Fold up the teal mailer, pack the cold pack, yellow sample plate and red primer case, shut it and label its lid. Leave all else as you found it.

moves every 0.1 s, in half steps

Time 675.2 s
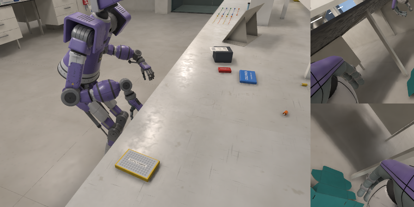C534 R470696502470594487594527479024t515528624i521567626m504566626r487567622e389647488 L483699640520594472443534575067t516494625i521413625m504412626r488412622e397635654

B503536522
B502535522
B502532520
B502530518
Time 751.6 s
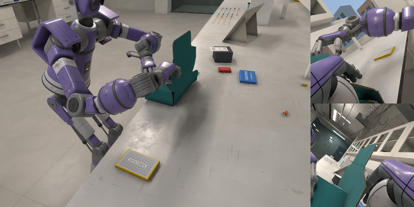C534 R516604449539572557542431559012t515533624i521561626m504561625r488561622e427619423 L491624476509590458481543588096t515513623i521395624m504394625r488393622e498606590

L501486508491506499500
Ri501500499 L502486510491506499500
L502486512491508499500
L502486512491508499500
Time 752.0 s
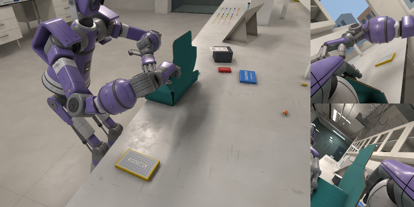C534 R516604449539572557542431559012t515533624i521560625m504561625r488561622e427619423 L491621478508587451485549586096t515513623i521394624m504394625r488393622e497605595

L502486512491506499500
L503488514493506498500
L505490519493506498500
L509492524493506498500t499499500e492476535
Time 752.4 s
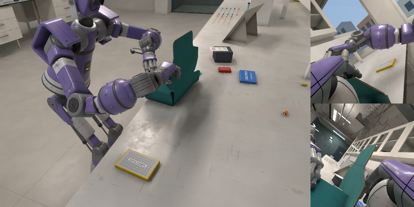C534 R516604449539572557542431559012t515533624i522561625m504561625r488561622e427619423 L492618481507584446490554583096t515513623i521394624m504394625r488393622e495603600

L513496527496508500500
L515498528496508500500
L516504524500504500500
L511514517504502500500
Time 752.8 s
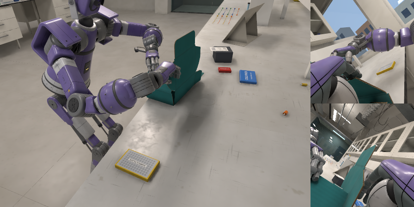C534 R516604449539572557542431559012t515533624i522561625m504561625r488561622e427619423 L494618486505582444494557582096t515512623i521394624m504394625r488393622e494597608

L507522508509502501500r500501500
L506526504511500502500
L504526500513500501500t500501500
L503524497515500501500
